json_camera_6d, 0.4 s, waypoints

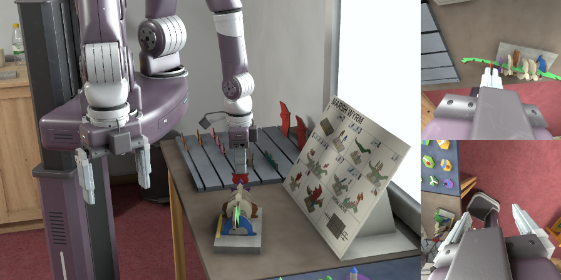R -164 84 1026, 4 94 35, -85 22 -48, 94. L 79 73 1527, 5 94 35, -10 35 -93, 4. Base. Camera 719, -4 -94 -35
{"right": {"position": [-0.164, 0.084, 1.026], "rotation": [0.530, 0.276, -0.801, -0.847, 0.218, -0.485], "gripper": 0.094}, "left": {"position": [0.079, 0.073, 1.527], "rotation": [0.994, -0.012, -0.107, -0.096, 0.351, -0.931], "gripper": 0.004}, "base": [0.000, 0.000, 0.000]}

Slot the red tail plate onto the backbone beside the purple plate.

{"right": {"position": [-0.164, 0.084, 1.026], "rotation": [0.530, 0.275, -0.802, -0.847, 0.218, -0.485], "gripper": 0.094}, "left": {"position": [0.080, 0.080, 1.529], "rotation": [0.994, -0.011, -0.106, -0.095, 0.352, -0.931], "gripper": 0.000}, "base": [0.000, 0.000, 0.000]}
